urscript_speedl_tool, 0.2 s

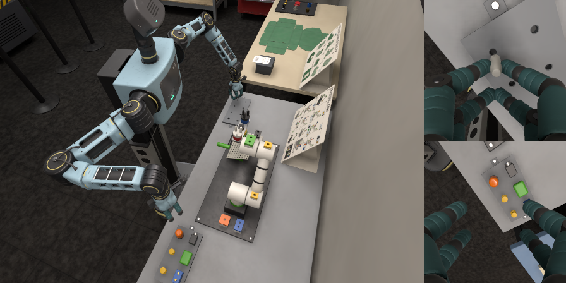R -202 821 326, 0 100 0, 61 0 -79, 58, tips 18 -37 131, 19 37 131, -19 37 131, -19 -37 131. L 90 1096 1194, 1 100 0, 62 0 -78, 7, tips 18 12 130, 19 -11 131, -19 -6 130, -19 5 130. Base. Camera 1896, -5 80 60, 100 6 0

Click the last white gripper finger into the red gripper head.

speedl(in_tool([0.000, 0.000, 0.000, 0.00, 0.00, 0.00]), a=5) # right
rq_move(122) # right
set_thumb([0.000, 0.000, 0.000]) # right
set_index([0.000, 0.000, 0.000]) # right
set_middle([0.000, 0.000, 0.000]) # right
set_ring([0.000, 0.000, 0.000]) # right
speedl(in_tool([-0.092, 0.079, -0.123, 0.00, 0.01, -0.13]), a=5) # left
rq_move(255) # left
set_thumb([0.000, 0.000, 0.000]) # left
set_index([0.000, 0.000, 0.000]) # left
set_middle([0.000, 0.000, 0.000]) # left
set_ring([0.000, 0.000, 0.000]) # left
set_base([0.000, 0.000, 0.00])
